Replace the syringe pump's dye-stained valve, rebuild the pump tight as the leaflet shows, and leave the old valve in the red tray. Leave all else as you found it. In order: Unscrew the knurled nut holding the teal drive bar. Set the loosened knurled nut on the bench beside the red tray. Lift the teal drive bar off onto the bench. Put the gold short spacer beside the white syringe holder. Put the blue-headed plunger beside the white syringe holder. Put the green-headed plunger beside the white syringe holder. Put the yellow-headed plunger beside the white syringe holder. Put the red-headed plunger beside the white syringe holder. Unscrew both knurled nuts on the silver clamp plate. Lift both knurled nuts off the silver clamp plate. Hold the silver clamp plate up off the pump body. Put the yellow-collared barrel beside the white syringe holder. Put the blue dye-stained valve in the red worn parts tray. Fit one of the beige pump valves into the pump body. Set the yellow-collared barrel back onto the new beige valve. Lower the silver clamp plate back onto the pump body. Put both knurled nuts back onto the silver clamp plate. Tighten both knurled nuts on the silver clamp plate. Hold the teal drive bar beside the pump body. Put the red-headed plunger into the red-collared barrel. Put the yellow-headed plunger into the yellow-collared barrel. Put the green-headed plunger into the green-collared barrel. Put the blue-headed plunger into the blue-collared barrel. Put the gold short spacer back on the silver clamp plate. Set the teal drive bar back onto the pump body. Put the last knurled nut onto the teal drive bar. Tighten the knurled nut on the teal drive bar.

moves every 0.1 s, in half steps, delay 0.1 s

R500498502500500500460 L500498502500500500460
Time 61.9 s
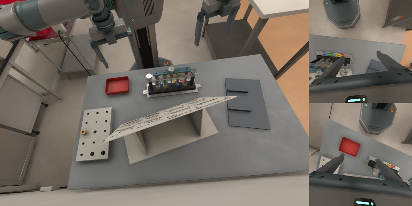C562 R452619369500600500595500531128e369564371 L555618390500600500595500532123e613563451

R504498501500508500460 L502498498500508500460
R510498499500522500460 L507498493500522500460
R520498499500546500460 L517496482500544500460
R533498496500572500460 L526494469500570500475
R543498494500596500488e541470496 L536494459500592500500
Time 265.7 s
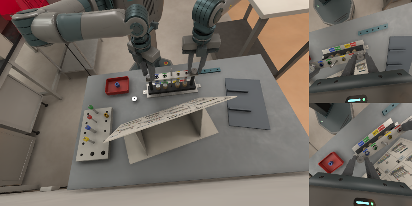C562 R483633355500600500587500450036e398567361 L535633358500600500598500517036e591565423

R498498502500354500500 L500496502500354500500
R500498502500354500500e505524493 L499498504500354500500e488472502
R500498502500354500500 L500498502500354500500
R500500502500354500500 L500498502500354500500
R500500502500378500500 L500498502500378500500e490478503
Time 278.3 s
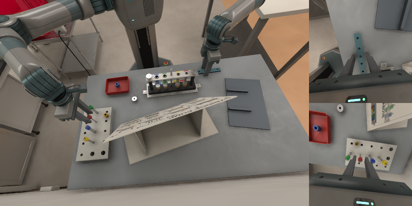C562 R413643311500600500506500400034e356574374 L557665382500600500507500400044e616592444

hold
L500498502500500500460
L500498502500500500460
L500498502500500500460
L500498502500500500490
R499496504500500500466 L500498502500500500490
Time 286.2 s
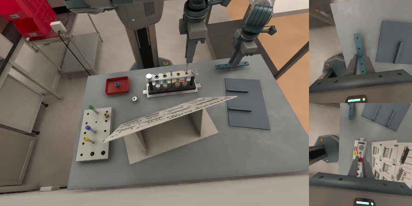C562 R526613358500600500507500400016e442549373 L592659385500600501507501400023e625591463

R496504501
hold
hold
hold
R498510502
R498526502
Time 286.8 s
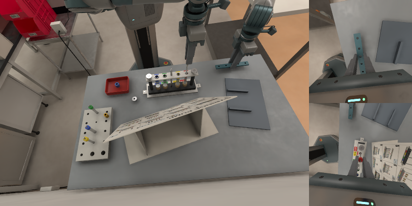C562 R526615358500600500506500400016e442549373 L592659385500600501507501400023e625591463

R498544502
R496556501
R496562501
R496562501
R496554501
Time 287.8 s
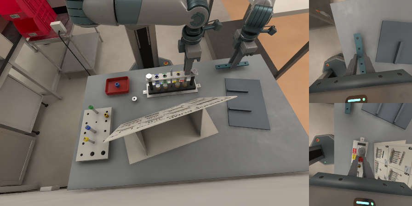C562 R526632358500600500507500400016e442557369 L592659385500600501507501400023e625591463

hold
hold
hold
R498498502500500500518
hold
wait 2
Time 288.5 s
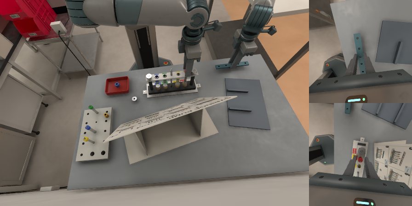C562 R526632358500600500507500400034e442557369 L592659385500600501507501400023e625591463

R496488501
R496474501
R494450499
R490426497
R474422486
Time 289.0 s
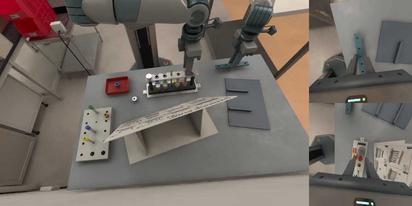C562 R526628357500600500507500400034e441555370 L592659385500600501507501400023e625591463

R448436469
R420462453e437486489
R398482437e418496483
R387494430
R381502427
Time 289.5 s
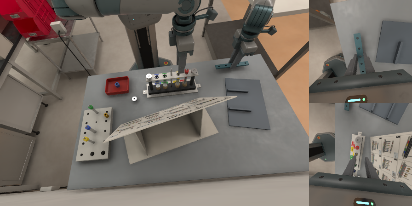C562 R511618347500600500507500400034e427551368 L592659385500600501507501400023e625591463

R379504427
R379504427
R379502425
R379502425e418518493
R379504425e424516498
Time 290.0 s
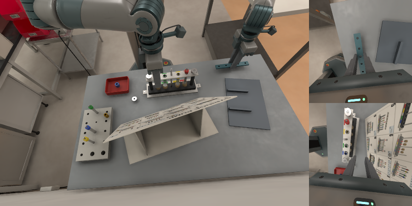C562 R486619332500600500507500400034e407555365 L592659385500600501507501400023e625591463

R379504425
R379502425
R379502425
R379504427
R379504427
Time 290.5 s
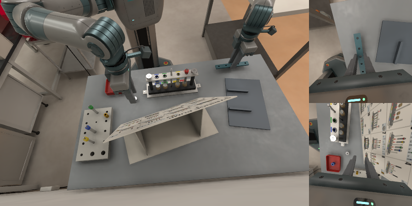C562 R464620318500600501507501400034e392559365 L592659385500600501507501400023e625591463

R381504427
R379504425e464520501
R379508425e470522500
R381512427e478520499
R383516427
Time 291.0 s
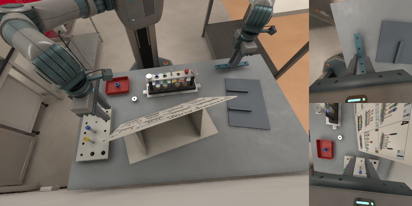C562 R437621300501600501507501400034e383563366 L592659385500600501507501400023e625591463

R383520427
R392528435
R410542447
R438550463
R465550479
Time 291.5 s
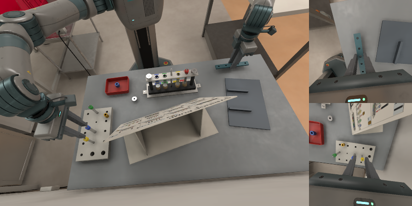C562 R418627288501600501507501400034e381569364 L592659385500600501507501400023e625591463

R483538492
R494524499
R498510502
hold
hold
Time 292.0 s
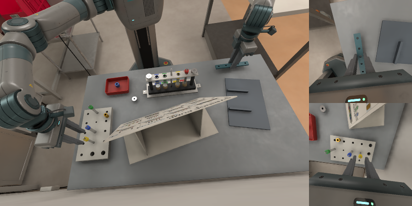C562 R415634286500600500507500400034e380572364 L592659385500600501507501400023e625591463

hold
hold
hold
R501498504
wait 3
R500514502
R500532502
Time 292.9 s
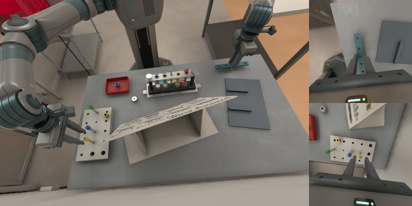C562 R415634286500600500507500400034e380572364 L592659385500600501507501400023e625591463

R499546504
R500548502
R500534502
R500520502
hold
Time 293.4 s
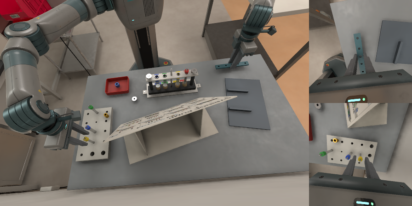C562 R415642286500600500506500400034e378576363 L592659385500600501507501400023e625591463

hold
hold
R499498504500500500466
hold
hold
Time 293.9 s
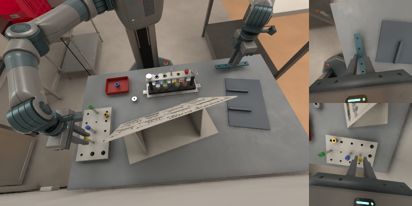C562 R415643286500600500506500400016e378577363 L592659385500600501507501400023e625591463

hold
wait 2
R500488502
R500478502
R500462502
R501450504
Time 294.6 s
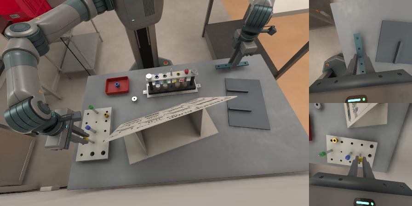C562 R415641286500600501506501400016e379575363 L592659385500600501507501400023e625591463

R509428509
R520408519
R546404535e521448509
R568412552e518446513
R586422564
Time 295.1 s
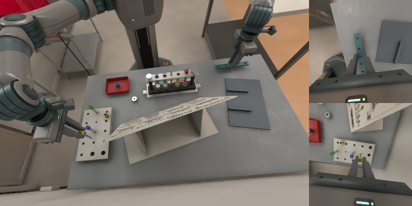C562 R422624290500600500507500400016e381566365 L592659385500600501507501400023e625591463

R595430572
R603438575
R604448577
R606458579
R608466582
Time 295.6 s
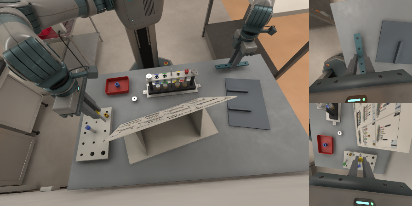C562 R445611307500600500506500400016e385558367 L592659385500600501507501400023e625591463

R610470582e548470503
R610474582
R610474582
R610474582
R610474582
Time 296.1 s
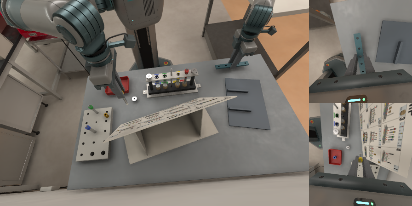C562 R468606323499600500506500400016e395551368 L592659385500600501507501400023e625591463

R610474580
R610474582e580470509
R610474580
R610474582
R610474580
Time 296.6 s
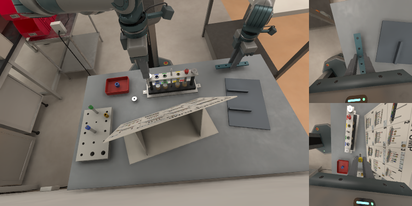C562 R489602337499600500506500400016e411545370 L592659385500600501507501400023e625591463

R608476582
R608480580
R600496576e590488521
R591514569
R566542551
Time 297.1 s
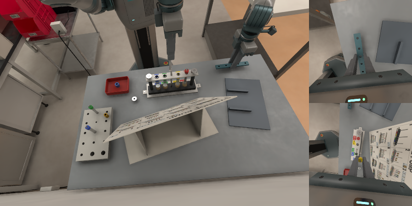C562 R513600354499600500506500400016e429541374 L592659385500600501507501400023e625591463

R542562532
R518564517
R507552507
R499532504
R497518504
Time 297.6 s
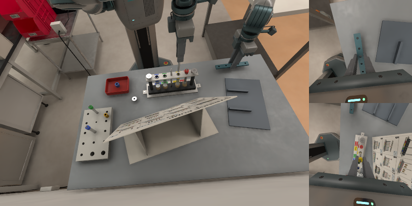C562 R517611357500600500506500400016e433546372 L592659385500600501507501400023e625591463

hold
R498502502
hold
hold
hold
hold
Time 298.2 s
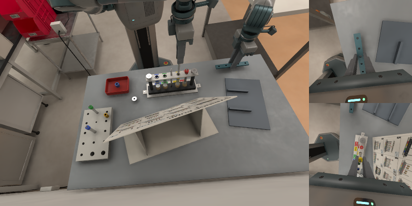C562 R517612357500600500506500400016e433546372 L592659385500600501507501400023e625591463

hold
R496498501
hold
hold
R496498501
R496500501
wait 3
R498502502
hold
R496506501
R496508501
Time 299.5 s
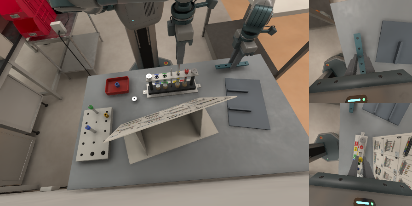C562 R517613357500600500506500400016e433547371 L592659385500600501507501400023e625591463

R496508501
R498506502
hold
hold
hold
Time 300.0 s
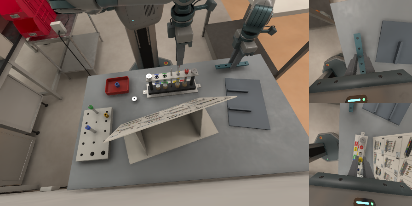C562 R517614357500600500506500400016e432547371 L592659385500600501507501400023e625591463

hold
R496512501
R496526501
R496544501
R498554502
R498562502
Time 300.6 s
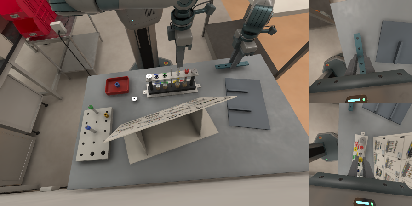C562 R517619357500600500506500400016e432550369 L592659385500600501507501400023e625591463

R498562502e506528487
R498556502
R496542501
R496528501
R496514501
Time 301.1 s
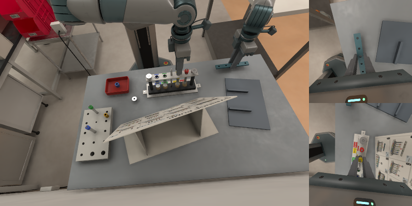C562 R517631357500600500506500400016e432555367 L592659385500600501507501400023e625591463

R498506502
hold
hold
hold
R498500502500500500518 L498498500
hold
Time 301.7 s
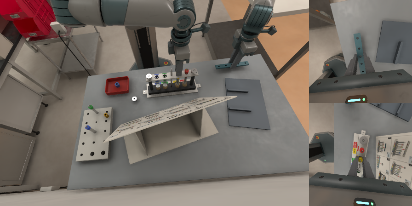C562 R517632357500600500506500400034e432555367 L592659385500600501507501400023e625591463

hold
hold
R498494502
R498480502
R496462501
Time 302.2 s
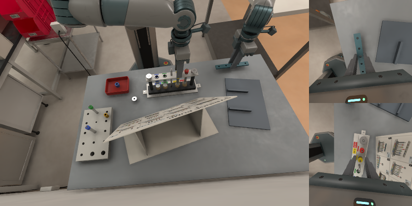C562 R517631357500600500506500400034e433555367 L592659385500600501507501400023e625591463

R492436501
R480420497
R455430488
R426452478
R397478468e410492492
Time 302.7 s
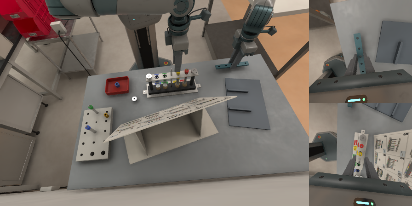C562 R509619355500600500506500400034e427549369 L592659385500600500507501400023e625591463

R378494461e392500491
R368504460
R364508459
R362510459
R362510459
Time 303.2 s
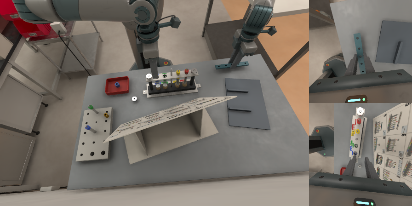C562 R485620347500600500507500400034e402551367 L592659385500600501507501400023e625591463

R364510459e386522508
R364508459e391522513
R364508459e395522518
R364508459e396528520
R364508459e400530522
